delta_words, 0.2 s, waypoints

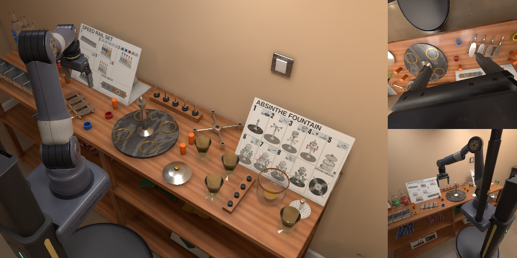R -483 987 1276, 0 100 0, -89 0 47, 110. Base. Camera 1290, 0 71 71, 100 0 0

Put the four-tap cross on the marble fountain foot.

R right 0
